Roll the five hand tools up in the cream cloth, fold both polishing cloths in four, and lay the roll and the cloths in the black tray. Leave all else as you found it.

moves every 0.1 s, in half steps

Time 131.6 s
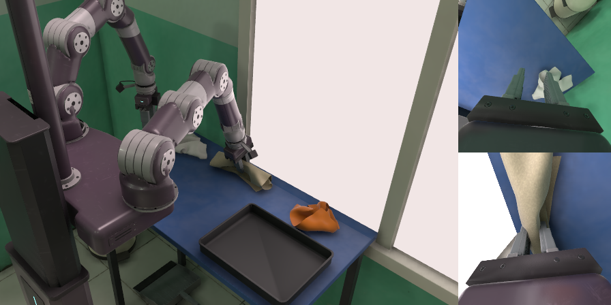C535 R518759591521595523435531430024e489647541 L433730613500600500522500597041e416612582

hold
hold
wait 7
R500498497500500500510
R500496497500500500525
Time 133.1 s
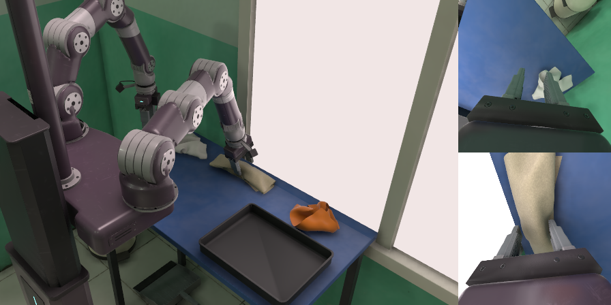C535 R518758591521595522435531430057e489647540 L433730613500600500522500597041e416612582

R499498496
hold
hold
hold
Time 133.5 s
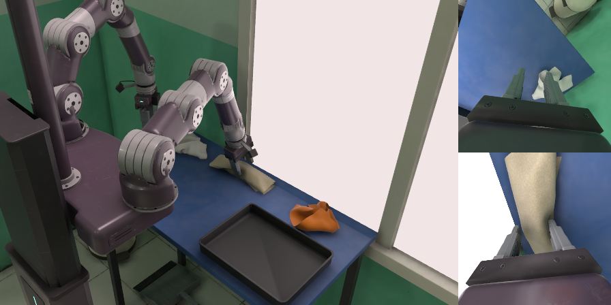C535 R518758591521595522435531430057e489647540 L433730613500600500522500597041e416612582

hold
R498490497
R496480495
R494464492498502501500
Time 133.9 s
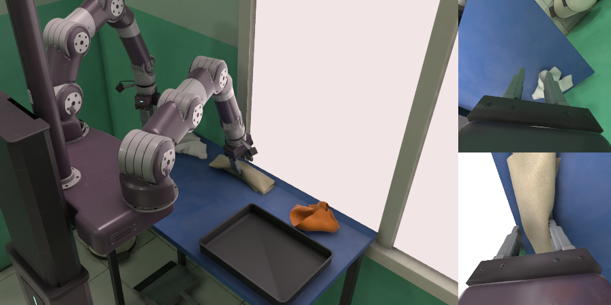C535 R517755590521595522435531430057e489645540 L433730613500600500522500597041e416612582

R493452488497502502500
R494448479495500504500
R495452468492500506496
R499456460492500509500
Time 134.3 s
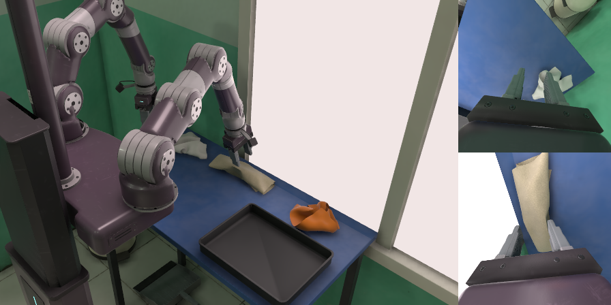C535 R516745586518597518434525430053e488635537 L433730613500600500522500597041e416612582

R503462455490500510500
R503466452489500509500
R501468453489500509500
R503474465493500508500
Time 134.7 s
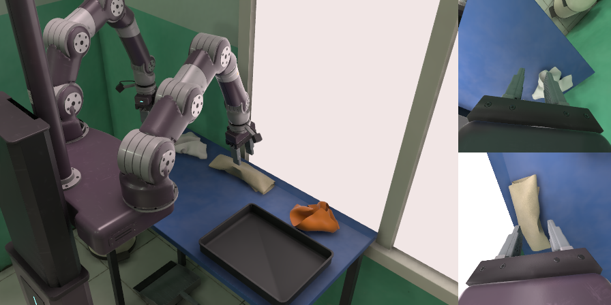C535 R516738576511599512432516428053e490626533 L433730613500600500522500597041e416612582

R503484478497500505497
R502492486497500502500
hold
hold
hold
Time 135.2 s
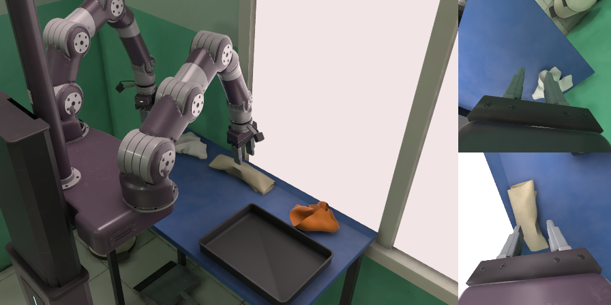C535 R517736574510599510432514428050e491624531 L433730613500600500522500597041e416612582

hold
hold
R498498494500502500500 L502500503500496500500
R497498490500504500500 L506502508500488500500
R496496482503508500500 L510506515500478500500
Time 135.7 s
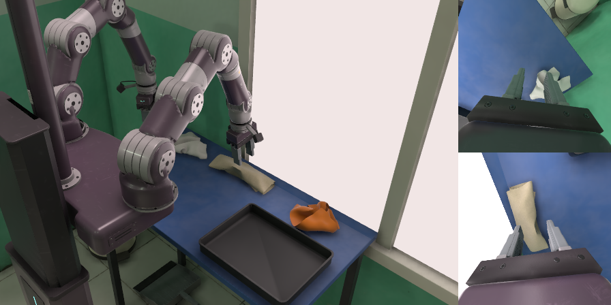C535 R517736574510599510431514429050e491624531 L434730614500600500518500598041e416613583

R496492475503510500500 L514508525502472499500
R495492471501512502500 L517510528500468500500
R494492469501512502500 L518510529500466500497
R494494469501514502500 L519510531502464499500
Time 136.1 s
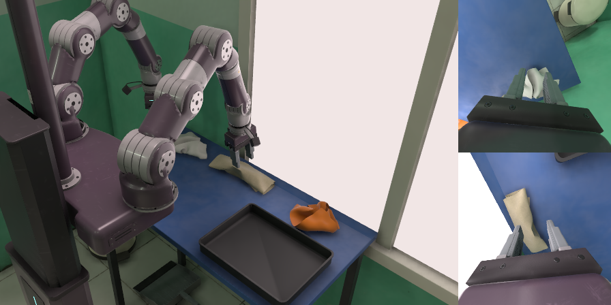C535 R515735567510599511424515436050e491620528 L438733621500600499491501600038e418618586

R494494469501514502500 L519510531502464499500
R494492469501512502500 L518510529502464499500
R494492469501512502500 L518510529500466500500
R495492471503512500500 L518510529500466500500
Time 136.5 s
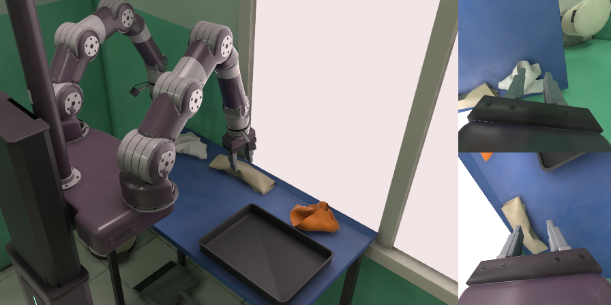C535 R514734561510599512418515444050e491616526 L442736628500600499465501594038e420623590

R495494471503512500500 L519510531502466499500
R494492469501514502500 L518510529502464499500
R494492469501514502500 L518510529503464500500
R494492469501512502500 L518510529503466500500
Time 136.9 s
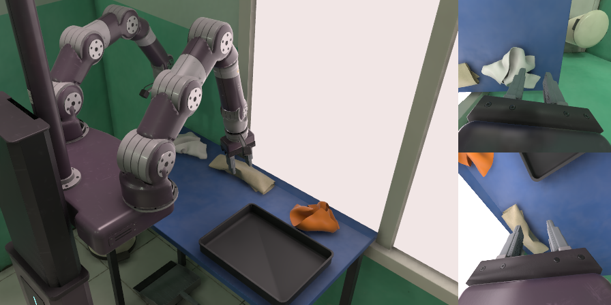C535 R513732555511599512413516453050e491613523 L446739635500600500441500581038e423629594

R494494469501512502500 L518510529502466499500
R495494471501514502500 L517512528500466500500
R492494471501514502500 L517514525500466500500
R492492471500512500500 L517518525502466499500
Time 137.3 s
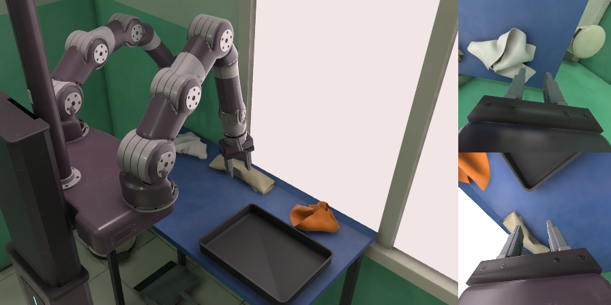C535 R512731549511599512409515462050e491610520 L450742642499600499422500563038e425637597

R495492471502512499500 L519526528502466499500
R494494469503512500500 L522544531502470499500
R493496472501512502500 L525560529502476499500
R494496479500508500500 L519552521502484499500
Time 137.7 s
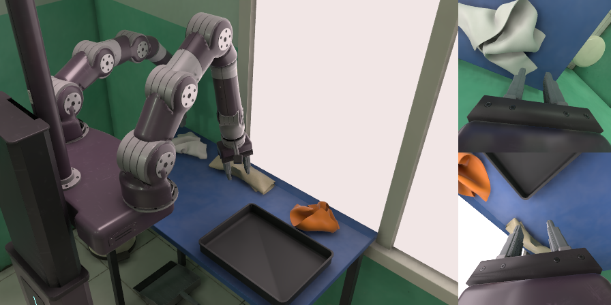C535 R511730544512598513406515470050e491608517 L455751648499600499411500546038e427651600

R496498485500504500500 L511534511502490499500
L505516503
R496500495500502500500
R498500497
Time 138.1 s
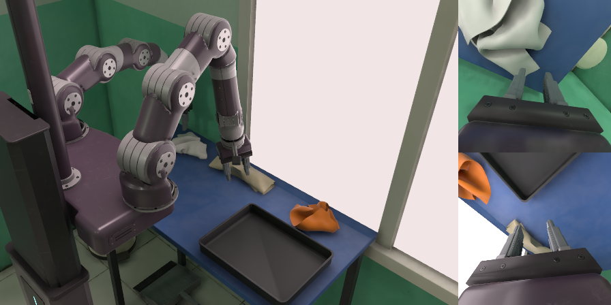C535 R511730543512598513405516472050e490608515 L456756649500600500409500542038e428658601

hold
hold
L499500498
L498506497
L499514496499500496500
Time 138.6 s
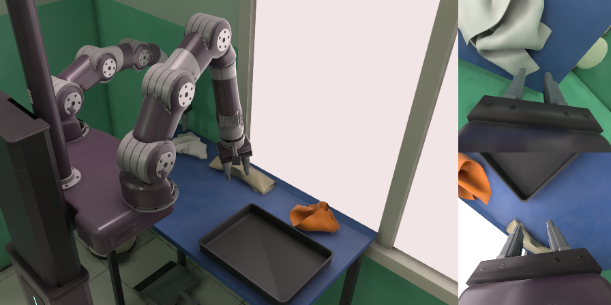C535 R511730542512598513405515472050e490608515 L456757649500600500409500542038e428658601

L499522493
L497524492499500496500
L497522492499500496500
L499516496499500496500
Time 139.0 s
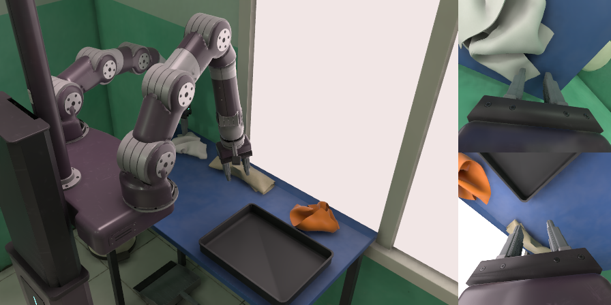C535 R511730542512598513405515472050e490608515 L456762648503600499409504542038e427662601

L501510494
L499504496
hold
hold
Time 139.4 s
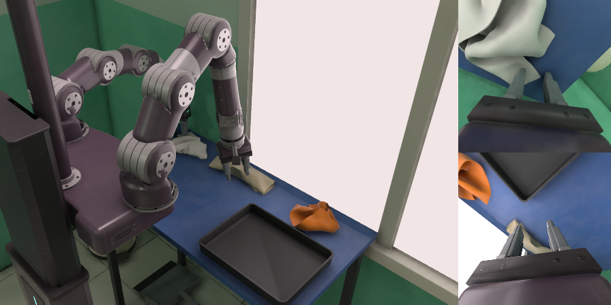C535 R511730542512598513405515472050e490608515 L456764648504600498410505542038e426663602

hold
L500498497
L500502497
L500504497
L500504497
L500504497
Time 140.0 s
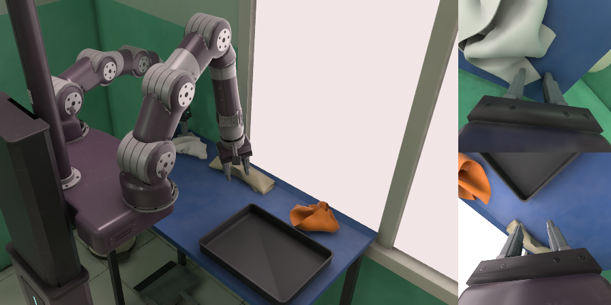C535 R511730542512598513405515472050e490608515 L456764648505600498410505542038e427664601

L499504498
hold
hold
hold
hold
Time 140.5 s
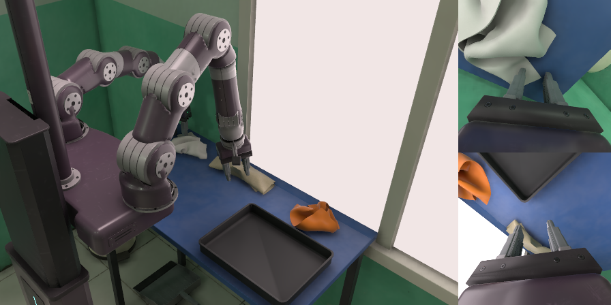C535 R511730542512598513405516472050e490608515 L456764648504600498410505542038e427664601

L500504497500500500495
hold
L502504496500500500494
L503504495
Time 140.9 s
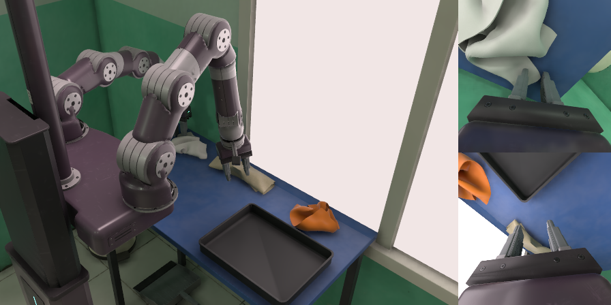C535 R511730542512598513405516472050e490608515 L457764648505600498410505542028e427665601

L503504495500500500493
L503504495
L502504496500500500497
L502504496
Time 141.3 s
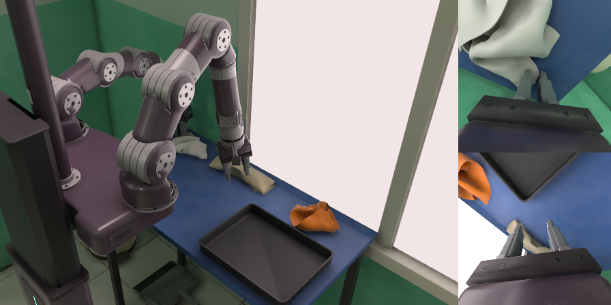C535 R511730542512598513405516472050e490608515 L458764648505600498410506542018e427665601

L502504496501500502494
L503504495
L501504494500500500497
L501504494
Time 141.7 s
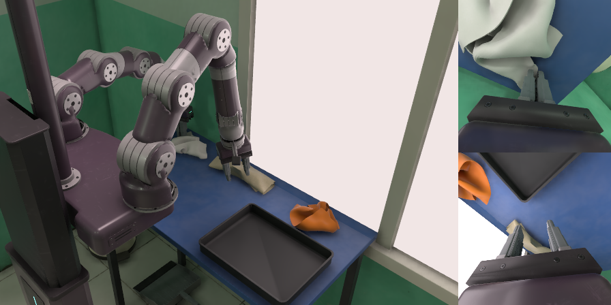C535 R511730542512598513405515472050e490608515 L458764647505600498410506542008e428665601

L501504494500500500497
L502504493
hold
L503504495
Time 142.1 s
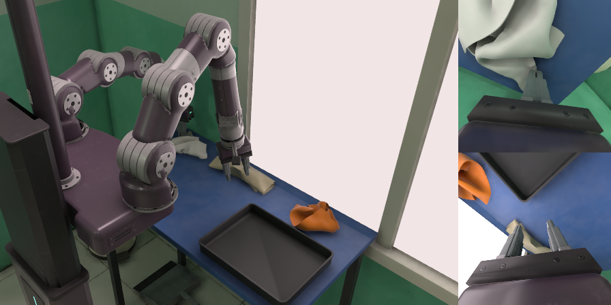C535 R511730542512598513405516472050e490608515 L459764647505600498409506542002e428665601

hold
hold
hold
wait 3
L498494494503502500500
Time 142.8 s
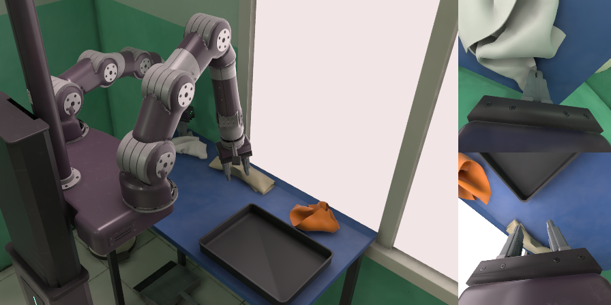C535 R511730542512598513405516472050e490608515 L459764647505600498410505542002e428665601

L497484492
L495464494504504502500
L494446492507506502500
L493436488507506502500
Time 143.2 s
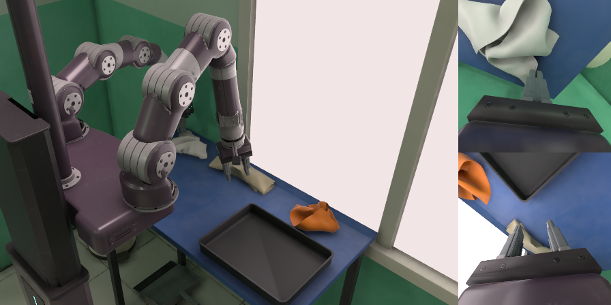C535 R511730542512598512405515472050e490608515 L458756646504600502411503546002e428655600

L490434485507506502500
L491436482506514501500
L491438482506526501500
L491440479507530499500
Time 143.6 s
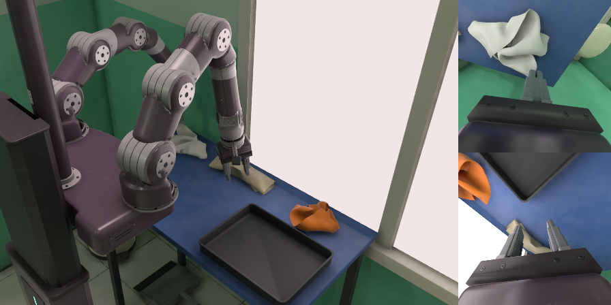C535 R511730542512598512405515472050e490608515 L457743642505600507418500557002e427639596

L491438479507530499500
L492438476506530501500
L490438475506528501500
L492438476506528498500
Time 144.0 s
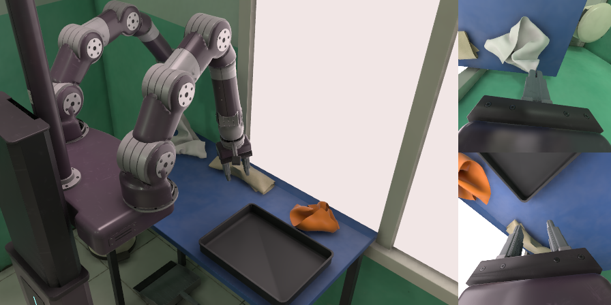C535 R511730542512598512405515472050e490608515 L455730637508599511432497574002e424625590

L492438476506528498500
L492438473506528501500
L493438472506528501500
L494440469506530501500
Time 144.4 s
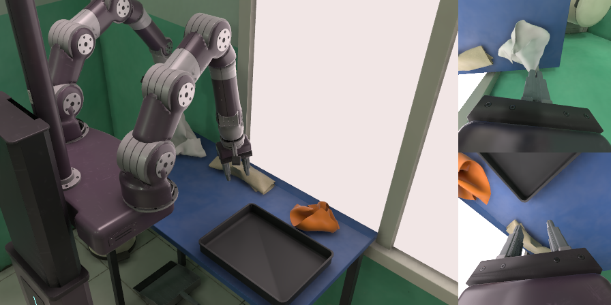C535 R511730542512598512405515472050e490608515 L453717632511598514449493586002e420613583

L494444467507530499500
L497450467507530499500
L500456467507532502500
L500462467508532504500
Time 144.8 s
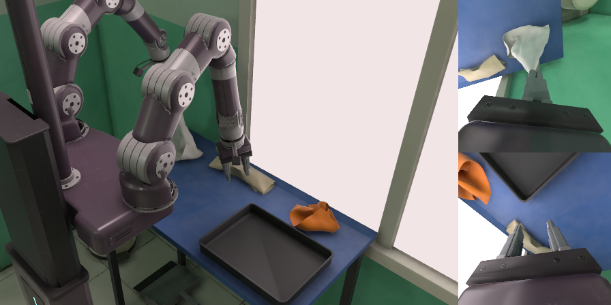C535 R511730542512598513405515472050e490608515 L453707625515597517471488595002e416604574

L500466467509532505500
L501468466509532505500
L501468466509532505500
L502470463509532505500
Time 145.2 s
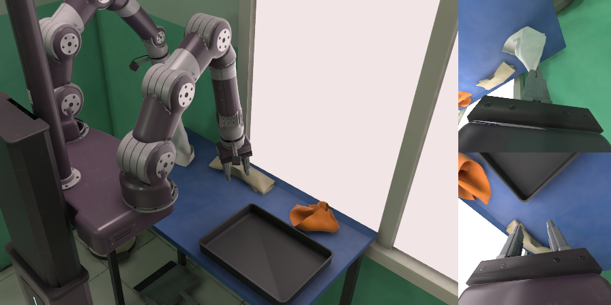C535 R511730542512598513405515472050e490608515 L453700618516596521495479598002e413598566

L503472462508532504500
L503472462510532503500
L503472462510532503500
L505472461509532505500
